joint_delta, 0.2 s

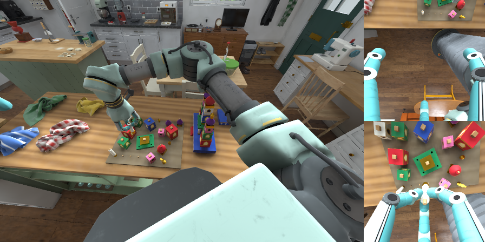R joints 98 7 -99 91 -121 100 33, 507 32 243, 13 -2 -99, -94 -33 -12, 9, tips 0 -11 146, 12 7 145, -11 6 146. L joints 136 49 -94 104 -109 145 -85, 371 261 532, 0 0 -100, 0 -100 0, 142, tips 0 82 147, 71 -41 147, -71 -41 147. Torso joints 499. Base. Head -26 49. Camera 97 -31 671, 58 -29 -76, -44 -90 0

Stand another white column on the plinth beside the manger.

R533578516556513535478491t500515492i481489488m519490488 L501500500500500500499500 B500500500 E501500
